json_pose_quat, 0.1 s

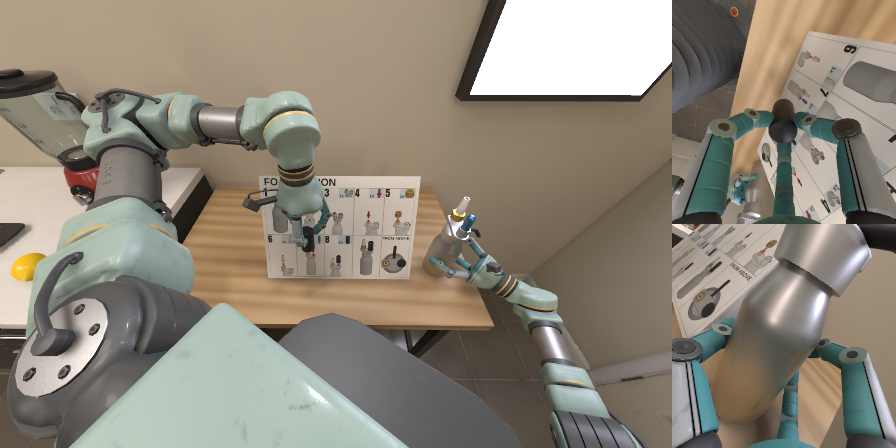R 596 -9 895, 20 98 2, 98 -20 -2, 62, tips 0 -63 146, 16 21 143, -18 22 143. L 331 279 1044, 0 0 -100, 8 100 0, 26, tips 0 20 145, 19 -11 146, -19 -10 146. Base. Head 33 47. Camera 91 44 1426, 57 37 -73, 54 -84 0
{"right": {"position": [0.596, -0.009, 0.895], "rotation": [0.458, -0.547, -0.434, -0.550], "gripper": 0.062, "thumb": [0.000, -0.063, 0.146], "index": [0.016, 0.021, 0.143], "middle": [-0.018, 0.022, 0.143]}, "left": {"position": [0.331, 0.279, 1.044], "rotation": [0.001, 0.041, 0.999, 0.001], "gripper": 0.026, "thumb": [0.000, 0.020, 0.145], "index": [0.019, -0.011, 0.146], "middle": [-0.019, -0.010, 0.146]}, "base": [0.000, 0.000, 0.000], "head": [0.571, 0.820]}

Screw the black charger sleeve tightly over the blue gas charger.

{"right": {"position": [0.596, -0.009, 0.890], "rotation": [0.456, -0.548, -0.435, -0.550], "gripper": 0.048, "thumb": [0.000, -0.034, 0.144], "index": [0.015, 0.007, 0.140], "middle": [-0.024, 0.004, 0.142]}, "left": {"position": [0.374, 0.219, 1.087], "rotation": [0.000, -0.072, 0.997, 0.001], "gripper": 0.012, "thumb": [0.000, 0.003, 0.137], "index": [-0.004, 0.002, 0.132], "middle": [0.004, 0.002, 0.133]}}
